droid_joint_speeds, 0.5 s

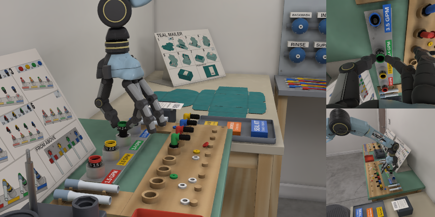R joints 37 60 31 77 -31 55 -149, 808 -258 73, -4 4 -100, -85 52 6, 19, tips 0 -23 175, 30 96 176, 0 19 177, -30 95 176. Torso joints 602. Camera 844 692 375, -14 -95 -28, -99 15 0

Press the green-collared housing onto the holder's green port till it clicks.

[-0.02, 0.08, -0.03, -0.03, -0.02, -0.05, 0.01, 0.97, 0.000, 0.000, 0.000, 0.000, 0.000, 0.000, 0.000, 0.000, 0.000, 0.000, 0.000, 0.000, 0.000]
